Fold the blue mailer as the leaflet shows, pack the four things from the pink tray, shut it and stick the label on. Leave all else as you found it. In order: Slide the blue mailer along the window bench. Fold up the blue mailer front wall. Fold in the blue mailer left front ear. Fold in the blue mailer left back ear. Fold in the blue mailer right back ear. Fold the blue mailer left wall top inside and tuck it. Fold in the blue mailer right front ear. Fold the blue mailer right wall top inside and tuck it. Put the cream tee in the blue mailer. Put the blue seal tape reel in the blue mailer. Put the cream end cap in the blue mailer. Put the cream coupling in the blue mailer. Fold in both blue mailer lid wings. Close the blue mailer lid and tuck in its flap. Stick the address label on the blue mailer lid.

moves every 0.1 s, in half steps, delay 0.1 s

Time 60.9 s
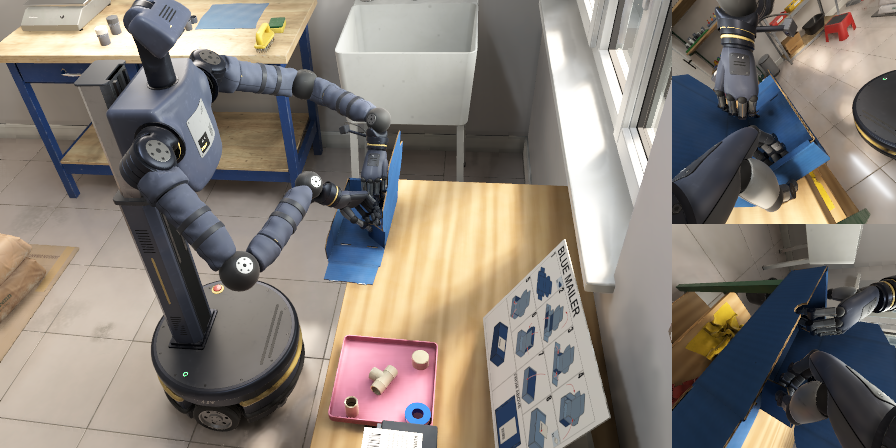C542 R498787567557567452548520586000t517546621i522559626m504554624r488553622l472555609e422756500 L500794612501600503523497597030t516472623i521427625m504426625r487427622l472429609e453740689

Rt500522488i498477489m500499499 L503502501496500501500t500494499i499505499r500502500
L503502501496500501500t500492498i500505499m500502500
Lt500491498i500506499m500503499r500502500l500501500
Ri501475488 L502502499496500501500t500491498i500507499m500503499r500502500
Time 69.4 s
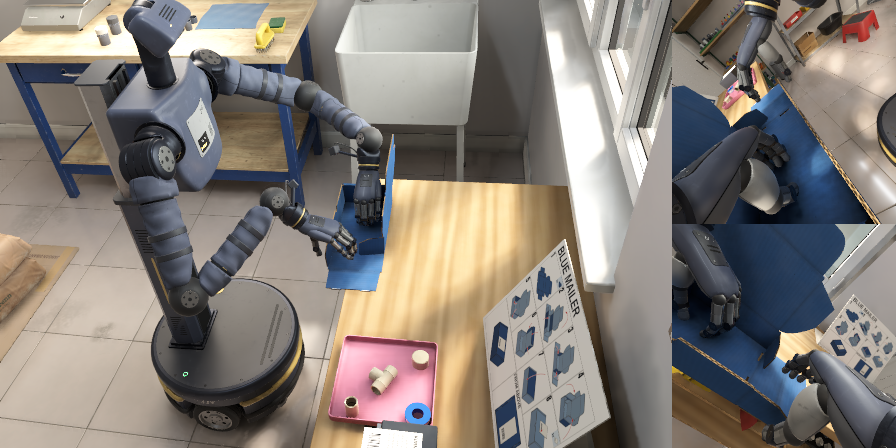C542 R475786544517598497597483484077t515501624i521593625m504593625r488594622l472595607e388773498 L494794588500600498516502599031t515476624i521431625m504430625r488430622l473428609e456744677

R516500499e511494498
R531502499e521494503
R538504504e528500510
R539504508 Lt499498500
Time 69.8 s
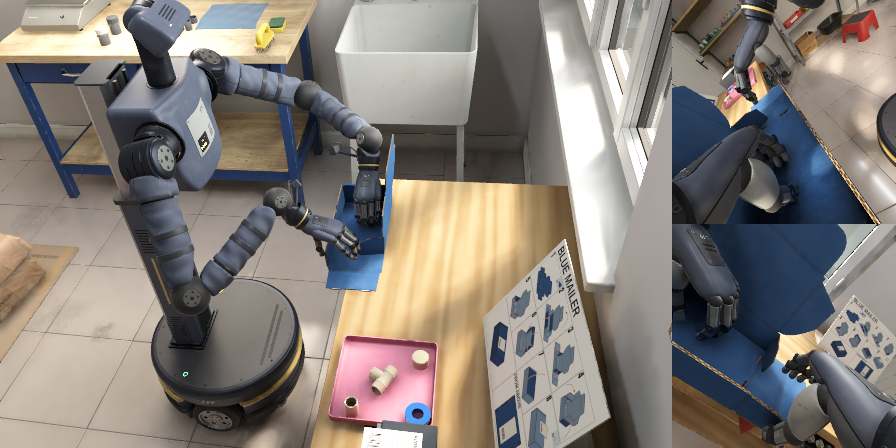C542 R479786544517598497597483484078t515501624i521593625m504593625r488594622l472595607e392772499 L494794588501600498516502599031t515476625i521431625m504430625r488430622l473428609e456743677

R533502517
R525502527
R518500536t502501501
R513500542
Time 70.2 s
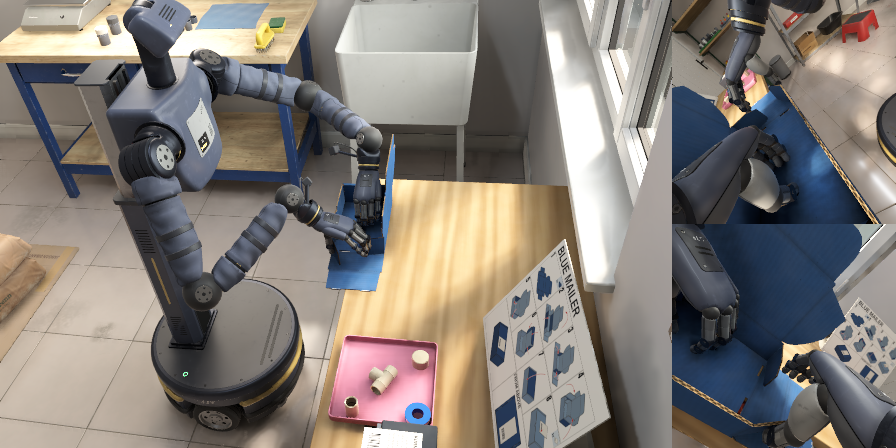C542 R485787548517599497597483485079t513499624i521593625m504593625r488594622l472595607e398773504 L494794588501600498516502599031t515477625i521431625m504430625r488430622l473428609e456743677

R512500545t503502501
R512502545t505502501 Lt499497500
R511502546
R511502546t507500500 Lt499496499
